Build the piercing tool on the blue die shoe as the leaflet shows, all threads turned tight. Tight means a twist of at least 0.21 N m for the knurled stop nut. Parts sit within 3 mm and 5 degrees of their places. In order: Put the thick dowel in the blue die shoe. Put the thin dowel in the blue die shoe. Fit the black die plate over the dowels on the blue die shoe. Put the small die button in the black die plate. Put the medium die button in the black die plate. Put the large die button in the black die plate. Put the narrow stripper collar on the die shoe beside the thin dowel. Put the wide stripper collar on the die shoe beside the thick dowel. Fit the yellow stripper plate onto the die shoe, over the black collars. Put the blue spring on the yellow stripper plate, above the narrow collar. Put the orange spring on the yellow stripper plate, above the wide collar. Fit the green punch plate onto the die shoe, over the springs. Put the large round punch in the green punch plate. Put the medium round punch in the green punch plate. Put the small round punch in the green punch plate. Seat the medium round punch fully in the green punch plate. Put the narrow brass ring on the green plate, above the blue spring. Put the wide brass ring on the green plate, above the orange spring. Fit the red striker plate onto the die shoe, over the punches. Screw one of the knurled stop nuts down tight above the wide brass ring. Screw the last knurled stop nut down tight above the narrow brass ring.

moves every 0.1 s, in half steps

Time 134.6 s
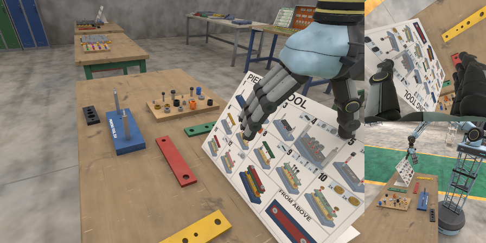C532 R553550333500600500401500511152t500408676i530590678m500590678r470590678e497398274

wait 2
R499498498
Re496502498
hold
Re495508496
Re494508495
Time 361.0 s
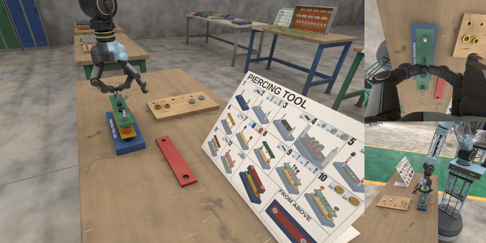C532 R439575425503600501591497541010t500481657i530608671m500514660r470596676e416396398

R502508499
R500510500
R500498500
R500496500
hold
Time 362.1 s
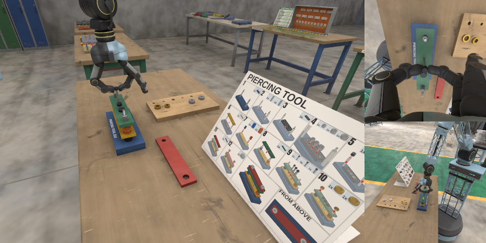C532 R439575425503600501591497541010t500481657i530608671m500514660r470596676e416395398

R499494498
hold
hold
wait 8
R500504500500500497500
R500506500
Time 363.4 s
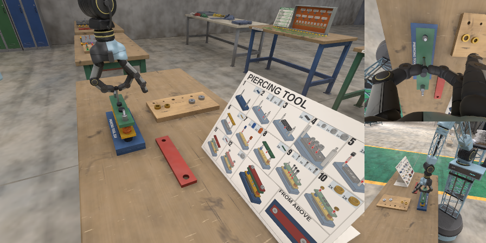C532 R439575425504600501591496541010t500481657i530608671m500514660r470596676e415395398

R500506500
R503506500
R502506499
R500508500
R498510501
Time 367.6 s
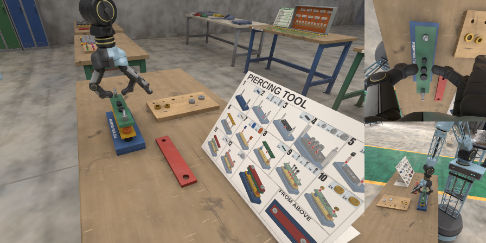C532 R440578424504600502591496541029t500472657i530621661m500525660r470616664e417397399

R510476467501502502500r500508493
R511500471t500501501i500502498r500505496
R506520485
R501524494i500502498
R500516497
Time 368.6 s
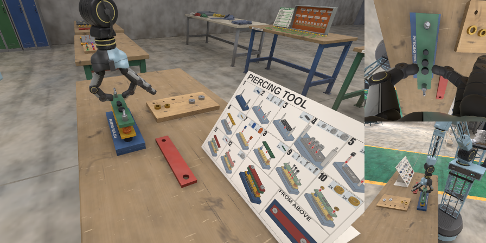C532 R441579418503600502592496540028t500473658i530623659m500525660r470625657e422397397

R501512502
R501524502
R501530502
R503528500
R502522499
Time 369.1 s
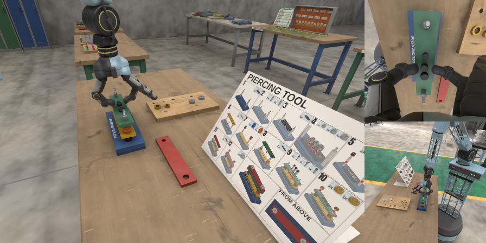C532 R442586419503600502592496540028t500473658i530623659m500525660r470625657e425402401

R499514498
R499506498
hold
R500500500
hold
Rt500501500i500502498m500499500
Rt500505500m500495500
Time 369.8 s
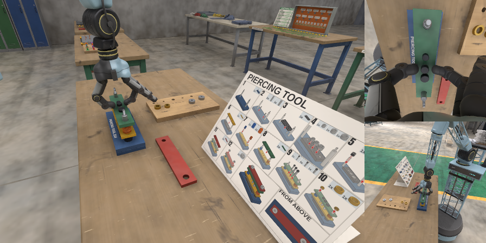C532 R442587419503600502592496540028t500473658i530622659m500525660r470625657e427404402

hold
Rm500495500
Rt500503500m500495500
Rt500503500m500495500
Rm500495500
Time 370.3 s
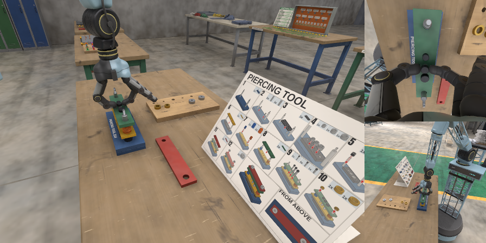C532 R442587419503600502592496540016t500478658i530622660m500518660r470625657e427404402

Rt500500499m500499499
Rt500501498i500501499m500496498r500498502
Rt500503497i500497503m500494496r500494505
Ri500493506m500493496r500490508
R500494500t500505498i500491507m500492497r500491507
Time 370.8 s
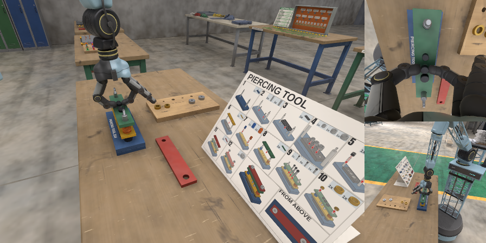C532 R442587419503600502592496540015t500479657i530617663m500517659r470617663e427404402

R500488500i500491506m500493497r500492506
Ri500493505r500492505
Ri500494504m500493497r500492505
Ri500493504r500492505
Ri500495503r500492505
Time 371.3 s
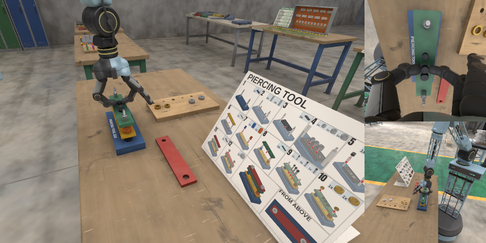C532 R442586419503600502592496540014t500479657i530605672m500516660r470606671e426403401

R499498498i500496502r500492505
Ri500496502r500493503
hold
Ri500496502r500497501
Ri500496502r500497501
hold
R500500500500500503500
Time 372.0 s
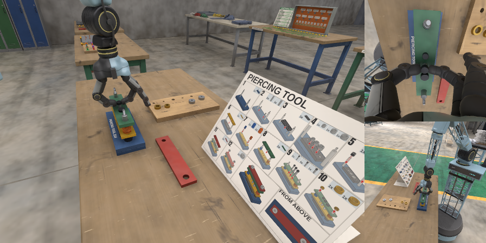C532 R442585419503600502592496540014t500479657i530598675m500516660r470596676e426403401

R501502502498500504500i500498501
R501504502496500505500
R501506502
R500508500
R500510500
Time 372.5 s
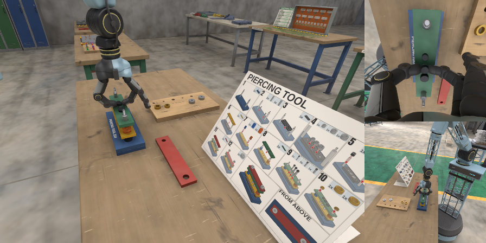C532 R442587419500600500592499540014t500479657i530597676m500516660r470595676e428404401

R500508500
R500504500
R500500500
hold
hold
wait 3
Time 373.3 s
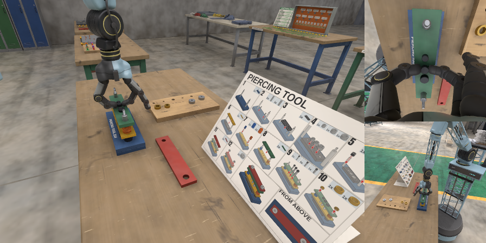C532 R442588419500600500592499540014t500479657i530597676m500516660r470595676e429405402

R502500499500498500500t500502499i500499500m500495497
R502500499500496500500t500501500i500499500m500499500
R500500500500498500500t500499500i500501500m500501500
R500500500500504500500i500501500
R500498500t500499500m500501500
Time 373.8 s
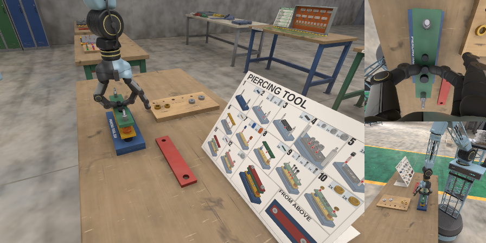C532 R442588419500600500592500540017t500478657i530597676m500518660r470595676e429405401

R500494500t500498500
R500490500t500495500m500504500
R500488500t500492500i500511494m500508500r500512494
R501480502t500492501i500519488m500509500r500517491
R505470506500498500500t500495500i500520487m500507500r500517490
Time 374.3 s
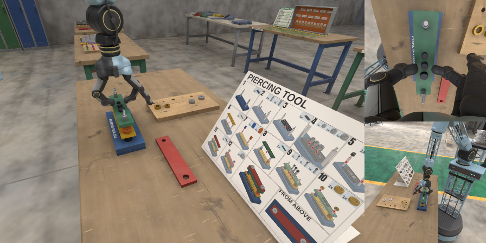C532 R442584419500600500592499540031t500471658i530609669m500526660r470607670e427402400

R520470520500492500500i500517488r500516489
R535480536500486500500t500499500i500511491r500513490
R552496551500478500500i500507494r500510492
R562508561499470498500r500507495
R567518564499464498500
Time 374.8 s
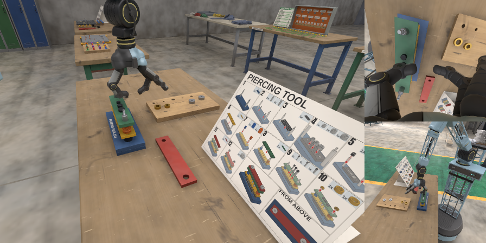C532 R455581432501600500582499558036t500469658i530624658m500528660r470624657e429403399

R570524567502458499500i500501499
R573528568502456499500
R570532567502456499500
R566536566502460499500
R563538562503464500500
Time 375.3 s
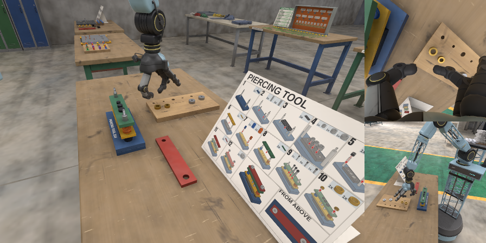C532 R473590450500600501552499585036t500469658i530624657m500528660r470625657e442417404

R556540553504470499500
R544540544503476498500
R528540529502486499500
R516536518502494499500
R508528507
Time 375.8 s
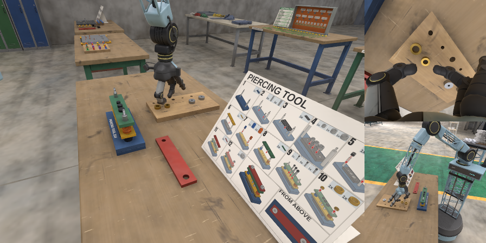C532 R483601459500600501538499593036t500469658i530624657m500528660r470625657e452431408

R501518502
R497510500
hold
hold
hold
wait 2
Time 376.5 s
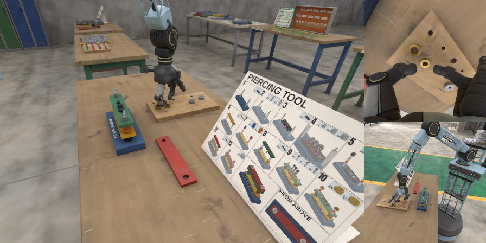C532 R483603459501600502538498592036t500469658i530624657m500528660r470625657e452433409

R500508500
R501516502
R501520502
R500518500503498500500
R500514500
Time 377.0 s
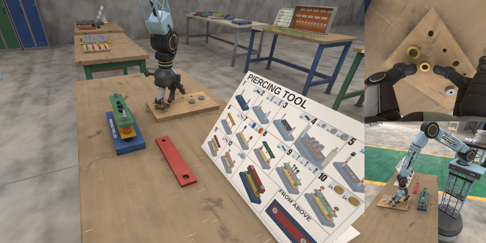C532 R483607459500600503538497593036t500469658i530624657m500528660r470625657e453436409

R500510500500500500500
R498510501
R498508501
R502504499
R502502499
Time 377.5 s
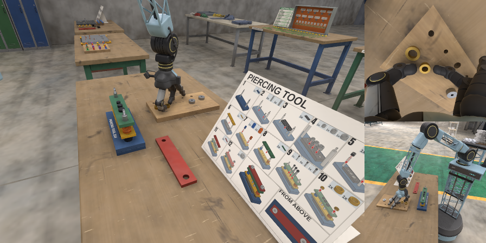C532 R483609459500600502538498593036t500469658i530624657m500528660r470625657e454438410

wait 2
Rt500502500m500498500
Rt500505500m500495500
hold
Rm500495500
Rt500503500m500495500
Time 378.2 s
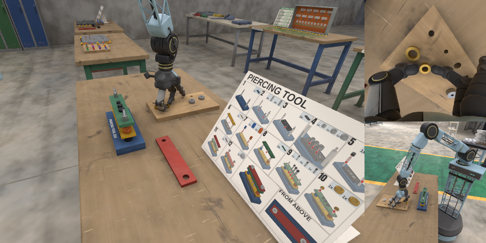C532 R483609459500600502538498593026t500474657i530624657m500523660r470625657e454438410

Rm500495500
Rt500503500m500495500
R500502500t500499500m500499499
Rt500501499i500496503m500496498r500497502
Rt500502499i500493506m500495497r500493506
R500500500i500492506r500493506
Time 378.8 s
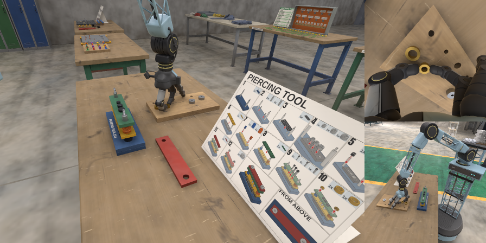C532 R483609459500600502538498593022t500474657i530620661m500520660r470621660e454438410

R500490500t500503500i500492506m500494498r500492506
R499478498t500504499i500492506r500492506
R496462498500504500500i500492505r500492506
R490450497500508500500t500504499i500492505m500496499r500492505
R480440493500514500500i500492505m500497499r500492505
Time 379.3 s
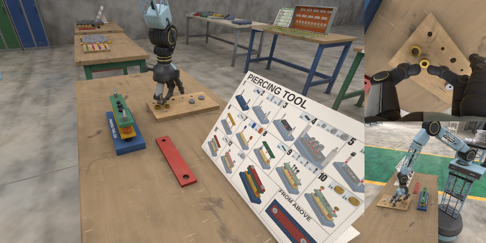C532 R481600459501600503542497591012t500478657i530608669m500514658r470609669e451432408

R470436488500520500500t500500501i500516489m500501502r500514489
R477456490500514500500t500503501m500499502
Rt500505501m500498502r500516488
Rm500496501
R501502502t500505500m500495500
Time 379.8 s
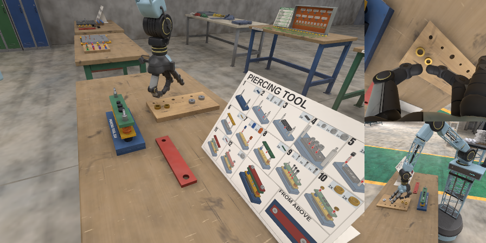C532 R478593457501600503549497587005t500483658i530624657m500511660r470625657e446423406

Rt500505500m500495500
Rt500501500m500503500
R502492499t500496500m500508500
R502480499t500492500m500512500
R508484501500496500500t500489500m500512500
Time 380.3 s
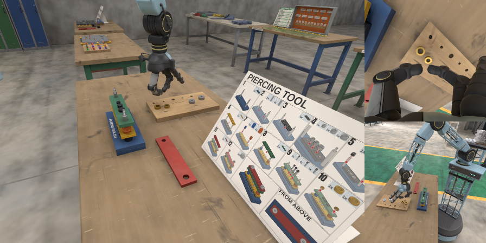C532 R478590457501600503548497587013t500481658i530624657m500517660r470625657e446422406

R519500505500490500500t500488501m500512500
R523526507500486500500t500490502m500510500
R518544507499484498500t500493501m500506500
R507546502499488498500
R502538503500494500500t500498499
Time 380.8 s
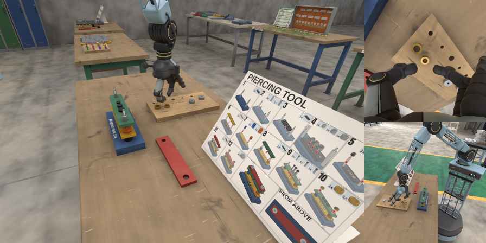C532 R482599459501600502538498593035t500470659i530624657m500528660r470625657e450429407

R502528499
R502518499
R500508500
hold
hold
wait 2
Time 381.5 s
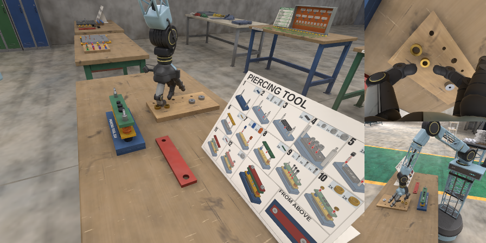C532 R482602459501600502538498593036t500469658i530624657m500528660r470625657e452432408

R500510500
R500520500
R500522500
R500520500502500499500
R500516500
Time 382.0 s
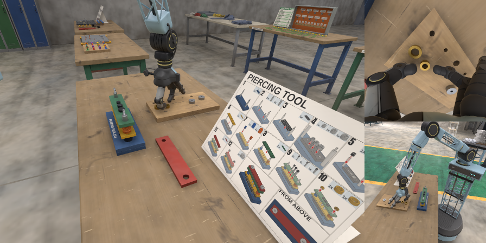C532 R482606459501600502538497593036t500469658i530624657m500528660r470625657e453436410

R500514500
R500510500
R499508498
hold
R500504500
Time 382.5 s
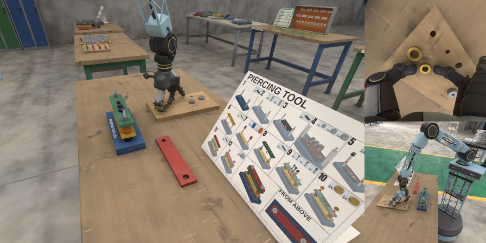C532 R482609459501600503538497593036t500469657i530624657m500528660r470625657e453438410

hold
Rt500500501
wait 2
Rt500504501m500497500
Rt500505500m500495500
hold
Rm500495500
Rt500502501m500495500
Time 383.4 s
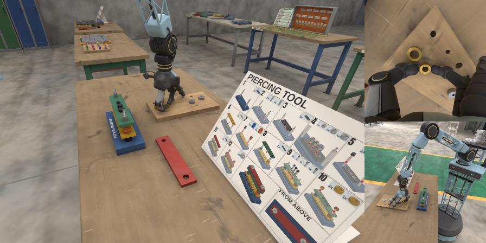C532 R482609459501600503538497593026t500474657i530624657m500523660r470625657e453438410

Rt500502501m500495500
Rt500503501m500495500
Rt500504500m500495500
Rt500500499m500498499
Rt500501499i500497503m500496498r500497502
Rt500502499i500493506m500495497r500492507
Rr500492507
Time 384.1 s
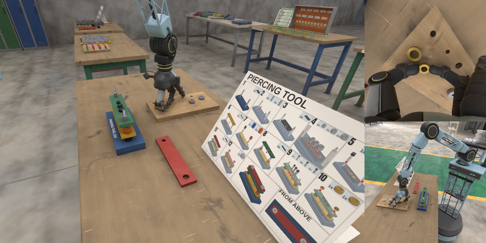C532 R482609459501600503538497593020t500475657i530622659m500518660r470622660e453438410

R500496500t500504499i500492506m500494497r500492506
R500486500i500492506r500492506
R497470500500502500500i500492506m500494498r500492506
R493456498500504500500i500492505r500492505
R485444494500510500500i500492505r500493505
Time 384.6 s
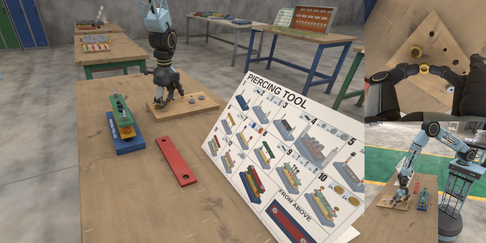C532 R482603458501600503539497592019t500475657i530610668m500518660r470610669e451433409

R475436491500518500500i500493505r500496502
R461430485500524500500i500492505r500496502
R444430480498530501500i500495503r500499500
R432434474498534501500i500501499r500496502
R424442470498538501500i500501499r500495502
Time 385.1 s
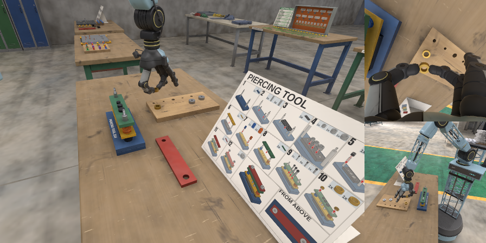C532 R470585454502600503560497580019t500475658i530601674m500518660r470604672e438415405

R417450468498538501500i500499500
R414454468498538501500r500495502
R414458470500536500500i500497501r500495502
R416464469498534501500i500496502
R420472468498530501500
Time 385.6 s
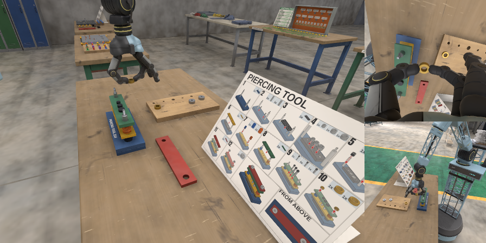C532 R447573445503600502584497554019t500475658i530599674m500518660r470596676e417400402

R428482472498522501500i500496502
R443496478498516501500
R461512485498510501500
R477520493
R489520496
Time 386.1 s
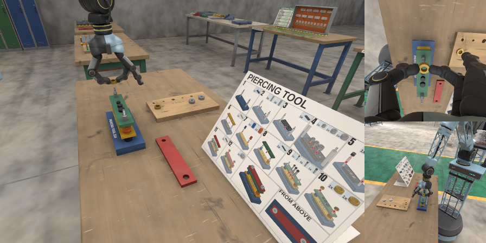C532 R433573439503600501591497541019t500475658i530596676m500518660r470595676e407397402

R496512498
R500504500
hold
hold
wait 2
R503504500500500503500
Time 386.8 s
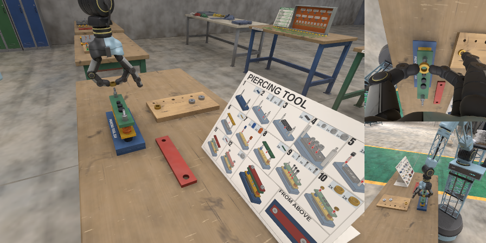C532 R433575439502600501591498542019t500475658i530596676m500518660r470595676e408398403

R506510501498500507500
R506516501
R503520500
R498520501
R499520498
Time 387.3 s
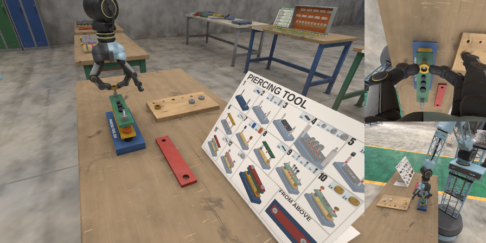C532 R433579439499600500591501542019t500475658i530595676m500518660r470595676e412401405

R502518499
R502516499
R500514500
R500514500
R500518500
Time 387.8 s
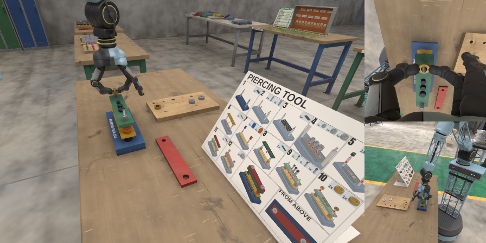C532 R433584439499600500591501542019t500475658i530596676m500518660r470595676e414405408

R500522500
R500518500
R500514500
hold
hold
